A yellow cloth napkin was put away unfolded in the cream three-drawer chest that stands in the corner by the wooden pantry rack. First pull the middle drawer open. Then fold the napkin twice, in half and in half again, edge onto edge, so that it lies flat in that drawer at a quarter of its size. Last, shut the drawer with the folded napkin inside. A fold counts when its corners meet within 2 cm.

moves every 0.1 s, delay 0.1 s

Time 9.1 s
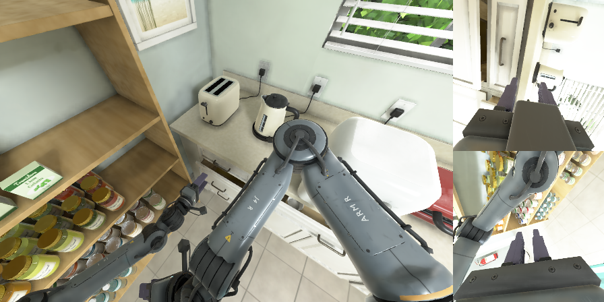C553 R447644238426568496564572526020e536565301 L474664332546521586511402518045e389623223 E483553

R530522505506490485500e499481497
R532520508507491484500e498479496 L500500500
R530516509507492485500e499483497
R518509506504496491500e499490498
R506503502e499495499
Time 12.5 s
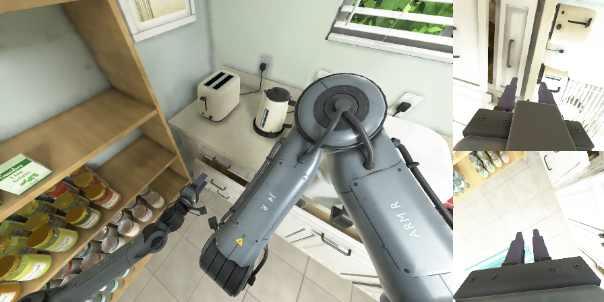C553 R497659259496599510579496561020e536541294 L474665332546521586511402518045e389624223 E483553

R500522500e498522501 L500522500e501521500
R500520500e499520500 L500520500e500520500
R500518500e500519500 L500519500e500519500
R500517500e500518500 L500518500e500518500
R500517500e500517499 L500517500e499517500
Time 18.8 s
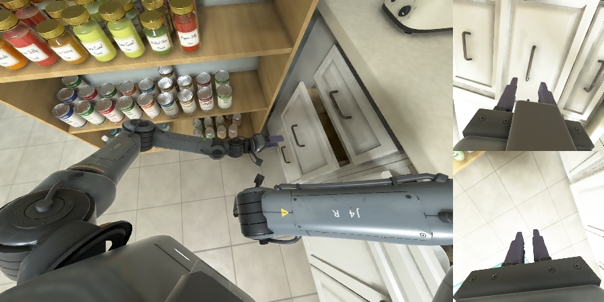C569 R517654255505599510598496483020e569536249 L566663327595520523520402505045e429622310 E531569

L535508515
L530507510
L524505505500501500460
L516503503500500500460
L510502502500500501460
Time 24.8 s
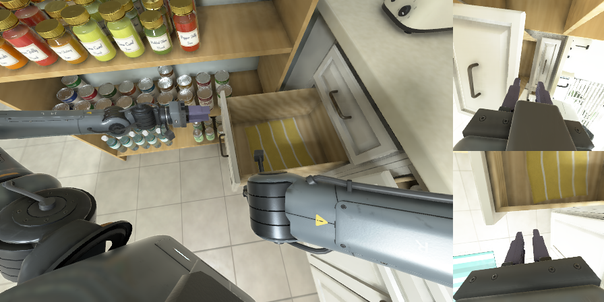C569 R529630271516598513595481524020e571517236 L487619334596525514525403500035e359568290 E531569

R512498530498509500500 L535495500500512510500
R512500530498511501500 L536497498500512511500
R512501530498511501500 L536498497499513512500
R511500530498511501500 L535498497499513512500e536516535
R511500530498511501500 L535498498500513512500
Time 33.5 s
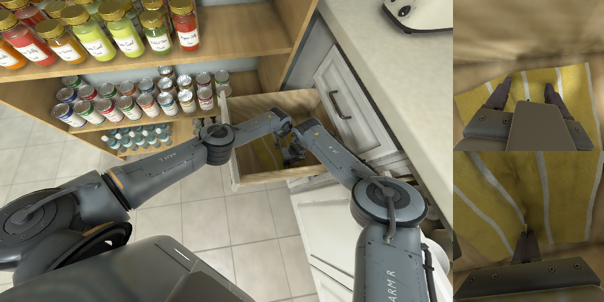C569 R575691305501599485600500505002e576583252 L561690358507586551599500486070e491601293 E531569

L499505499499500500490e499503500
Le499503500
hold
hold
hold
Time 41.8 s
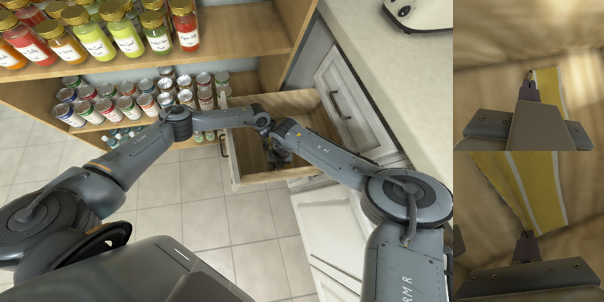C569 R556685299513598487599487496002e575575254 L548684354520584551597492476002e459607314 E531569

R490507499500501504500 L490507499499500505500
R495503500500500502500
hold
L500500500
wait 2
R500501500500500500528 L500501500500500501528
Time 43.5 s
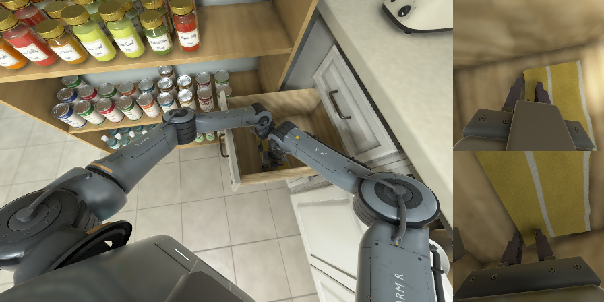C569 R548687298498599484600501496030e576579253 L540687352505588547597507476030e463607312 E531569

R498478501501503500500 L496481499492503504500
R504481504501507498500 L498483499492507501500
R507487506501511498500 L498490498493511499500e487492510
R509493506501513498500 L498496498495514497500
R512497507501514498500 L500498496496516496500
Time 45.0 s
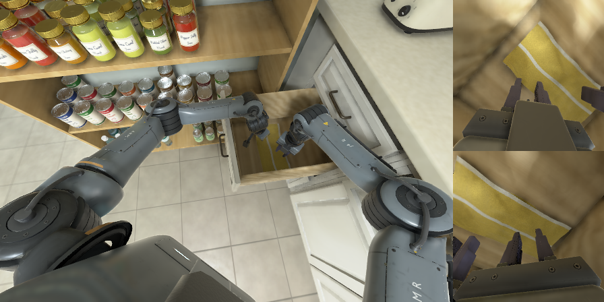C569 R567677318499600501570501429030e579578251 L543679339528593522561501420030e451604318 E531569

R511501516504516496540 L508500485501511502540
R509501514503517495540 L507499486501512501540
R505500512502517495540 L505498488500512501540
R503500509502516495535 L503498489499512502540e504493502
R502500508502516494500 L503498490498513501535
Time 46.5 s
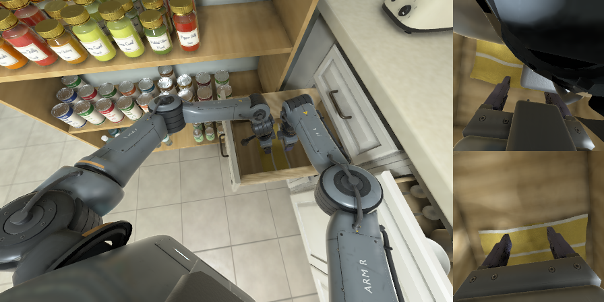C569 R573677329523597503513500401073e559584259 L548677326531595504515500401074e454601319 E531569

R499505500e499503501 L500505500e500504500
R500512500e499510501 L500513500e500512500
R500517500e500516500 L499517500e500517500
R500515500e501516500 L500515500e500516501
R500508500 L500508500
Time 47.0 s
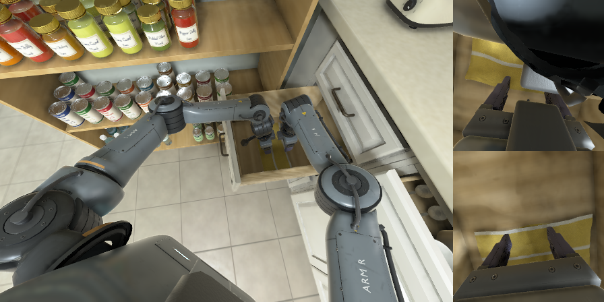C569 R573678329523597503513500401073e559585259 L548678326531595504515500401074e454602319 E531569

hold
hold
hold
hold
R498503500 L498502500499502502500
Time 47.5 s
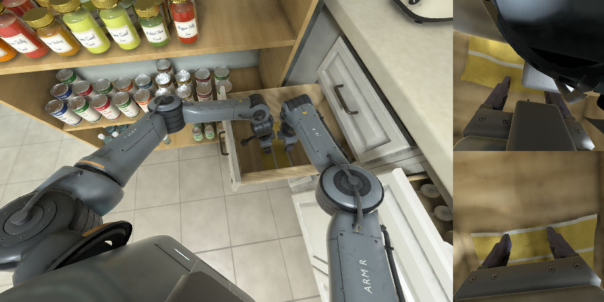C569 R573677329523597503513500401073e559584259 L548677326531595504515500401074e454601319 E531569

R498506500500500499500 L496504501499503504500
R498511499 L496511501500502504500
R499516499 L496517501500501503500
R499517499 L498517499500501501500
R499512500 L499512499
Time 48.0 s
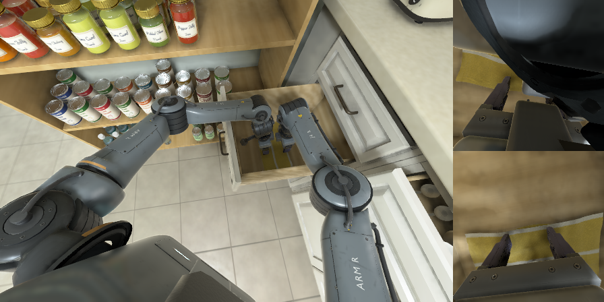C569 R572684329524597503513500401073e555589259 L546684326526596502511499401074e457602317 E531569

R499506501 L500506501
R499506499500500500490 L499506500500500500490
hold
hold
hold
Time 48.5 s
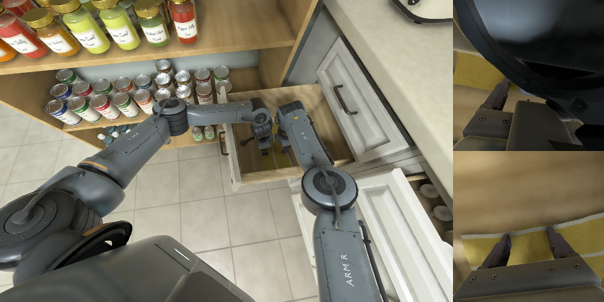C569 R572684329524597503513500401067e553589259 L547684326527596503511500401064e456602317 E531569

L497506498500500501497
R498506497500500500497
hold
hold
R498506497500500500490 L498505498499500500490
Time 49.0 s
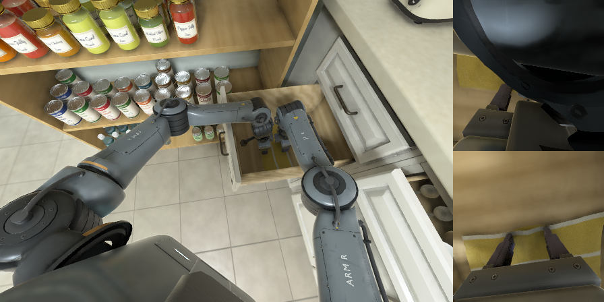C569 R572684329524597503513500401061e553589259 L547684326526596503511500401061e457602317 E531569

hold
R499506497500500500490 L498505497500500500490
hold
R499506496500500500490 L497505497499499500490
R499506497500500500490
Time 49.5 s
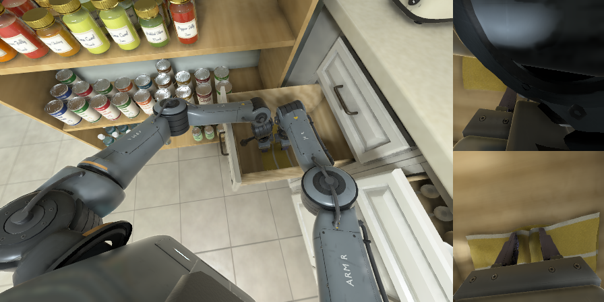C569 R572684329524597503513500401033e553589259 L547684326526596503511500401031e457602317 E531569

R499506497500500500490 L497505498500500500490
R499506497500500500490
R499506497500501500490 L498505497499500501490
R499505497500500500490 L498504497499500501490
R499504497500500500492 L498503498500500500494
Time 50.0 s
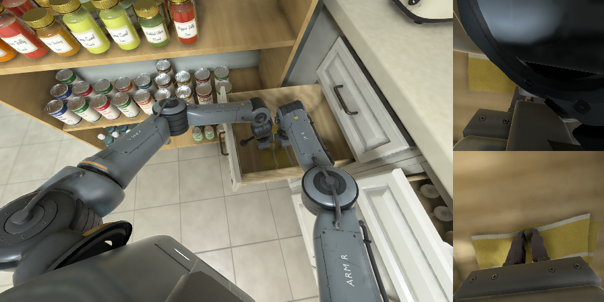C569 R572684330524597503513500401015e553589259 L547684326526596503511500401013e457602317 E531569

R499504497500500500493 L498503498500500500494
R498503497499500500495 L498502499500500500494
R498502497 L498501499
hold
L499502499
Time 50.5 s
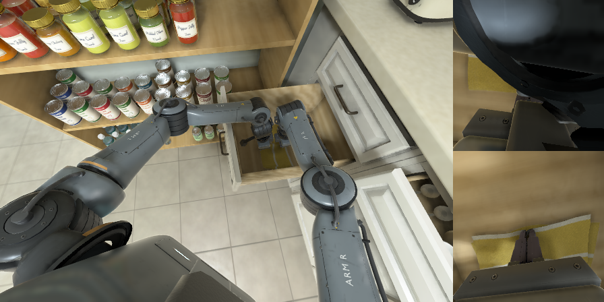C569 R572684329524597503513500401006e553589259 L546684326526596503511500401004e456602317 E531569

R500503498
hold
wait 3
R500504498500500500512 L499501499
R500505498500500500526
hold
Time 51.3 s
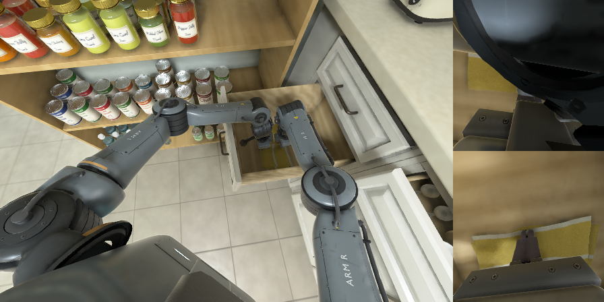C569 R572684329524597503513500401002e553589259 L546684326526596503511500401004e456602317 E531569

L499500500
hold
hold
hold
R499505498500500500514
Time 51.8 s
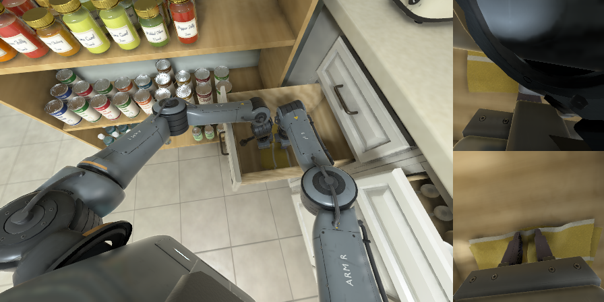C569 R572684329524597503513500401027e553589259 L546684326526596503511500401004e456602317 E531569

hold
hold
hold
R499505497500500500515
hold
hold
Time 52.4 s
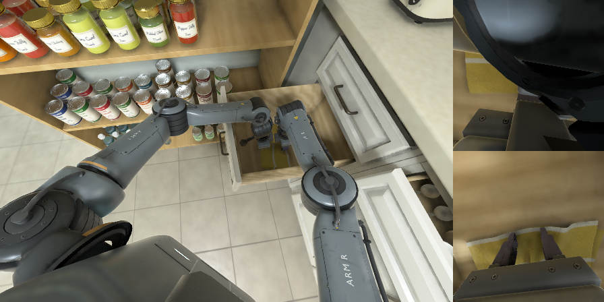C569 R572684330524597504513501401055e553589259 L546684326526596503511500401004e456602317 E531569

hold
R500505496499500500514
hold
hold
hold
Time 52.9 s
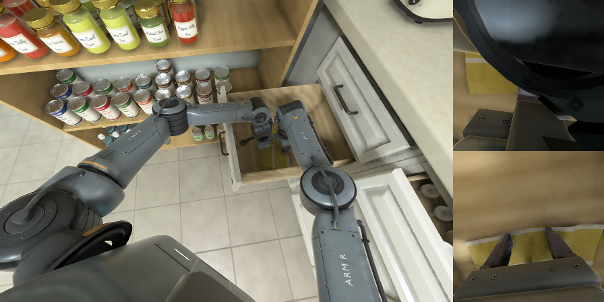C569 R572684330524597503513500401069e553589259 L546684326526596503511500401004e456602317 E531569

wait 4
R500504497
R500501497
R500497497 L499500498
R501492498 L498496499
R501487500 L498492500
R500486501 L498488500
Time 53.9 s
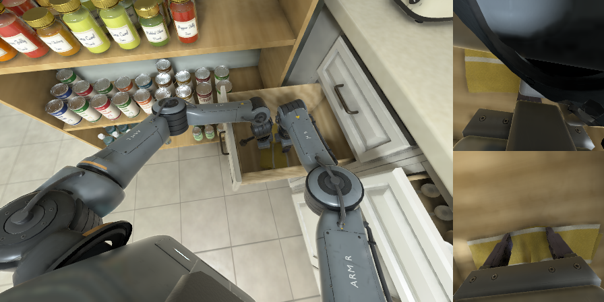C569 R572681329524597503513500401069e557586259 L546682326526596503511500401004e456601318 E531569

R500488500 L496487500
R499491500 L496490500
R500495499 L497494499
R500497499 L499497499
hold
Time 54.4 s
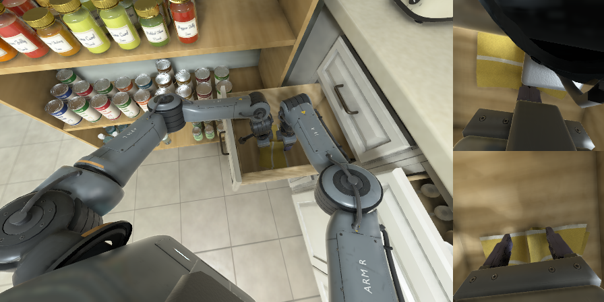C569 R572676329524597503513500401069e560583259 L544677326526596503511500401004e454600319 E531569

hold
hold
R497506499500500500492
R496512497
R496516496
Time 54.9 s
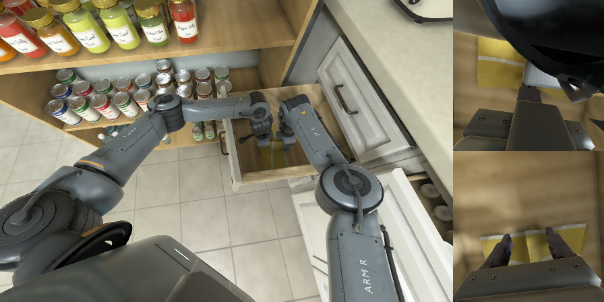C569 R571679328524597503513500401069e559585259 L544677326526596503511500401004e454600319 E531569

R498519497
R499516499
R500511500500500500490
R500507500
R499506498500500500490
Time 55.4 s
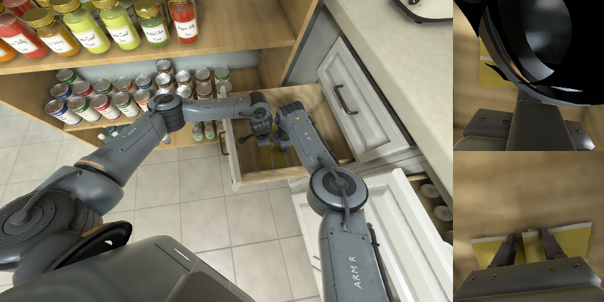C569 R570684328524597503513500401045e556589258 L544677326526596503511500401004e454600319 E531569

R499507497
R499507497500500500490
hold
R499507497499500500490
R499507497499500500490
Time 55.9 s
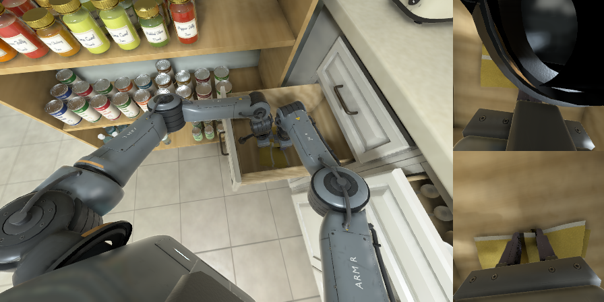C569 R570684329524597503513500401023e556589258 L544677326526596503511500401004e454600319 E531569

R498507496500500500490
R499507496500500500490
R499506495499500500490
R499505495499500499490
R499505496499500500491
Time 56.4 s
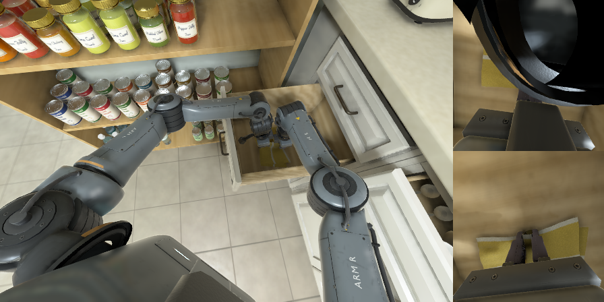C569 R570684328524597504513501401018e557588258 L544677326526596503511500401004e454600319 E531569

R499504496499500500491
R499502496499499500491
hold
R499503498500500500500
R499503498
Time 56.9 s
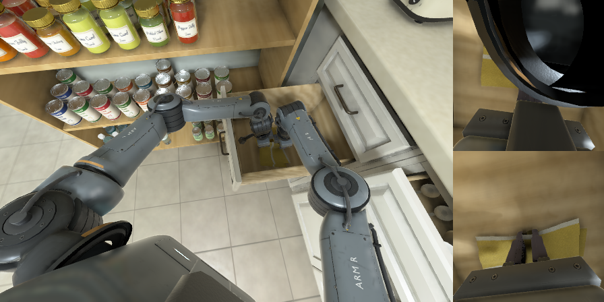C569 R570684328524597503513500401017e557588258 L544677326526596503511500401004e454600319 E531569

hold
hold
R500503498501499500510
R499502498503499500512
R500501496
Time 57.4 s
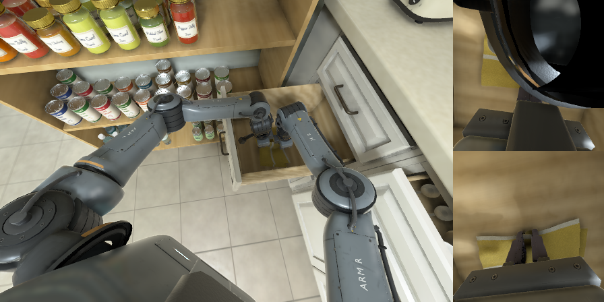C569 R570684328524597506514503401017e562587257 L544677326526596503511500401004e454600319 E531569

R500502494501500501520
R500502494
R500502494499500500511
R500502494
R500502495500500500500
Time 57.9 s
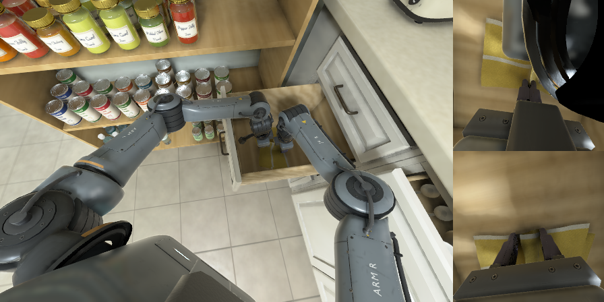C569 R570684325524597506514503401046e566586256 L544677326526596503511500401004e454600319 E531569

hold
hold
hold
hold
R501499498498500500500
R500497498497501499500
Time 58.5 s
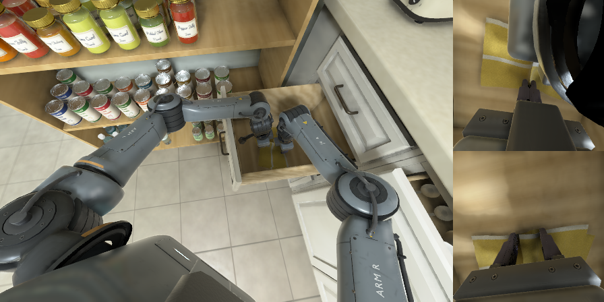C569 R571683325524597504513501401046e566586256 L544677326526596503511500401004e454600319 E531569

R499497500498501499500
R500498501499500500500
hold
hold
R500503500 L500500500500500500532
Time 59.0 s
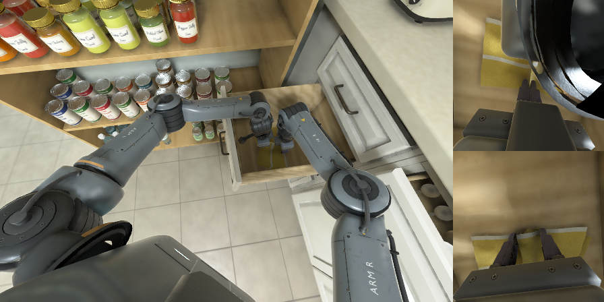C569 R571683325524597503513500401046e564586257 L544677326526596503511500401004e454600319 E531569

R500506500
R501506501
R502503503 L500502500
R503503503 L501506500
R502503504500500500506 L502510500
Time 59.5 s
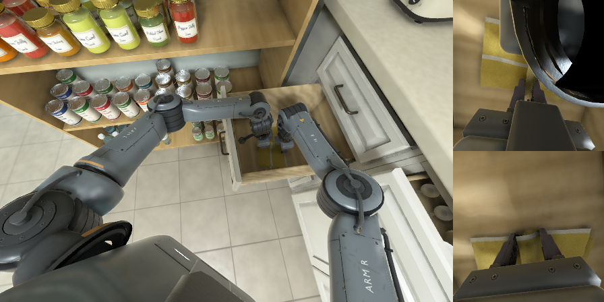C569 R572684326524597503513500401046e561587257 L545679326526596503511500401036e454600319 E531569

R502503504 L503512499
R501503504500500500513 L502512500
R499503503 L502511501
R499503503500500500507 L501509500500500500514
R499503503 L501504498
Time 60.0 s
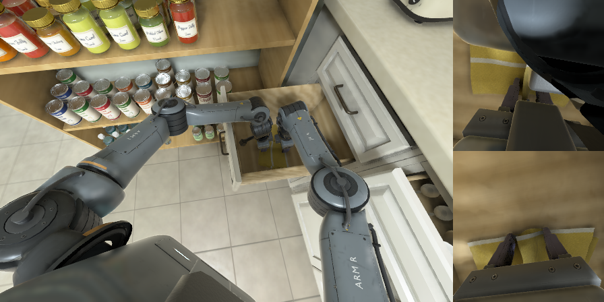C569 R572684328524597503513500401066e556589259 L546684326526596503511500401036e456602317 E531569

L500502497500500500529
R499503500 L501502496
L501502495499500500540
L501502495499500500530
L500502496500499500530
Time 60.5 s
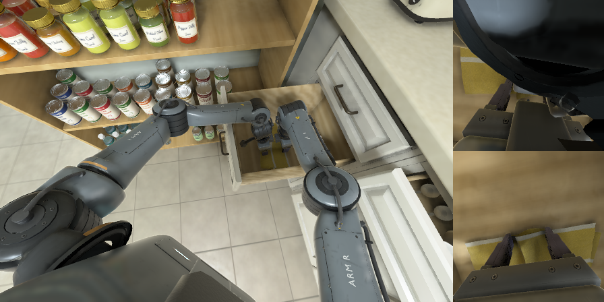C569 R572684329524597503513500401066e554589259 L547684324526596503511500401086e456603317 E531569

L499502497
L499502497
hold
L499502497
hold
L499500498
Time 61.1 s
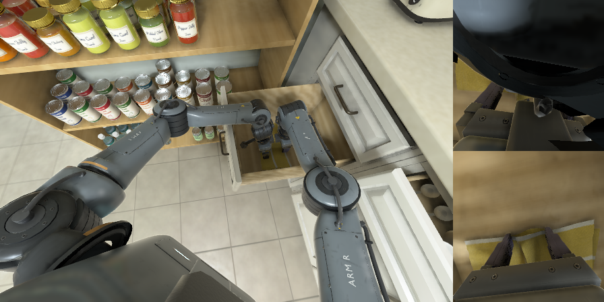C569 R572684329524597503513500401066e554589259 L547684324527596503512500401094e456603316 E531569

L498493498
L498485498
L497478500
L498475501500500500460
L498480501500500500460
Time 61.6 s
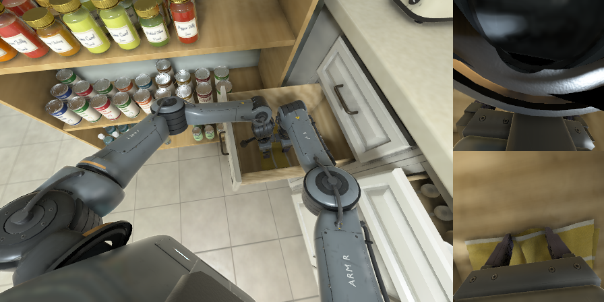C569 R572684329524597503513500401066e554589259 L546676323527596503512500401094e455600319 E531569

L499489500500500501460
L500495500500501501460
hold
hold
hold
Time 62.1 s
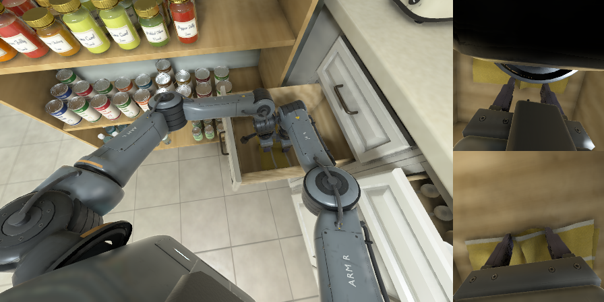C569 R572684329524597503513500401066e554589259 L546672324526597503511500401054e455598319 E531569

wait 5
L499500499
hold
hold
hold
L499510509500500500503
L500520516e501502499
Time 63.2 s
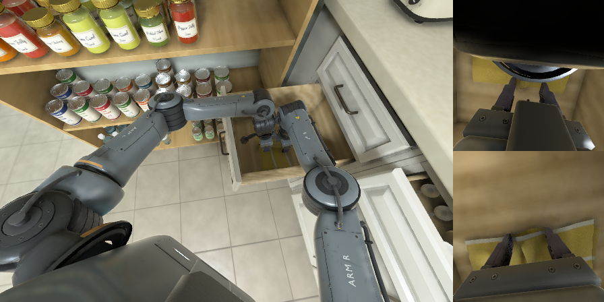C569 R572684329524597503513500401066e554589259 L546672324526597503511500401050e455599319 E531569

L500523513
L500520506
L499518501
R498503499500500500506 L500514500500499500509
hold
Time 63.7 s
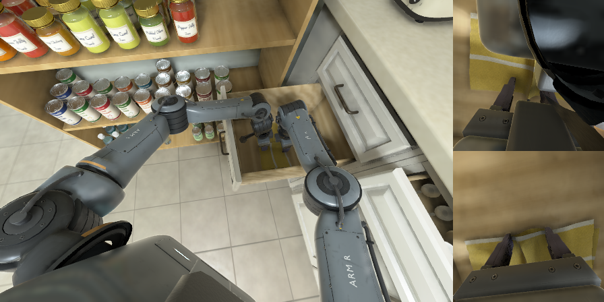C569 R572684329524597503513500401066e554589259 L546683329526597503511500401060e457601317 E531569

R499503499500500500512 L499502499500500500510
L499502498
R498503499500500500513 L499502498500500500511
L499503496
R499503498500500500505 L499503496500500500511
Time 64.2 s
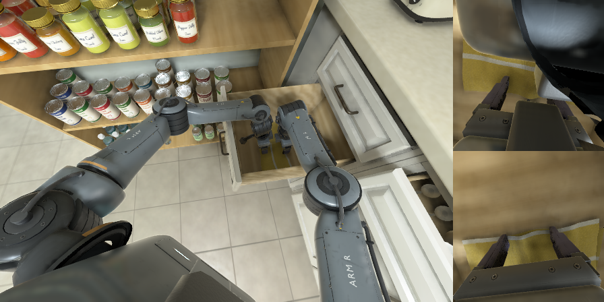C569 R572684329524597503513500401084e554589259 L546684329526597503512500401083e457602317 E531569

L499503495
R499503497500500500505 L499503495
R499503496 L500503494
R499503495 L500502494
R499503494
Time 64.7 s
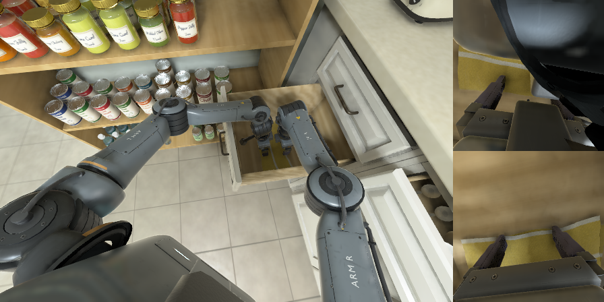C569 R572684329524597503513500401093e556589258 L546684327526597503512500401094e457602317 E531569

R500503494
hold
hold
hold
R499505497 L499503497500500500492
R499507497500500500493 L499504497500500500490
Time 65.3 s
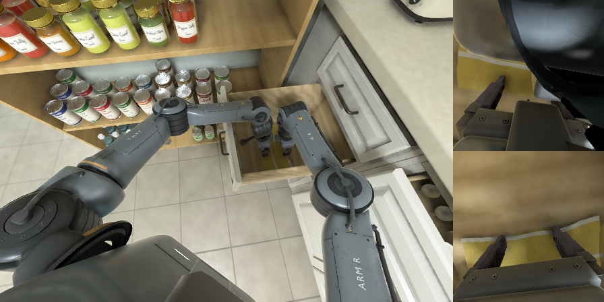C569 R572684328524597503513500401093e558588258 L546684327526597503512500401094e457602317 E531569

R499508497 L499504496499500500490
R499508496500500501490 L500504494
R500508496500500501490 L500504493500500500490
R500508495500500500490 L499504493500500500490
R499508495500500500490 L498504494499500500494
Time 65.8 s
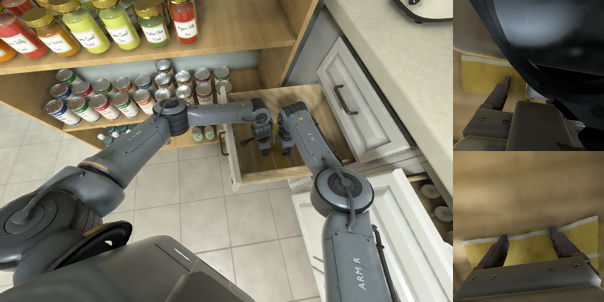C569 R572684328524597503513500401074e559588258 L547684325526596503512500401074e456602317 E531569

R499508495500500500497 L499504494
hold
L498504494
hold
hold
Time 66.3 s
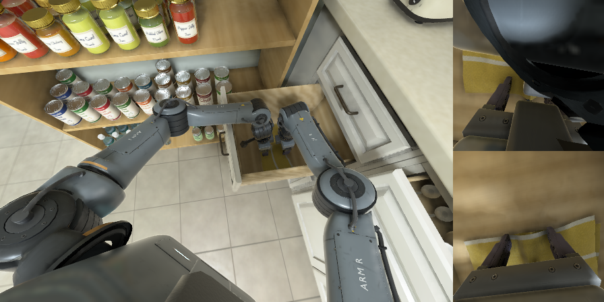C569 R572684327524597503513500401071e560588257 L547684325526596503512500401068e456603317 E531569

R498508495
hold
hold
hold
R499505494 L499503495
R499502493 L499502494
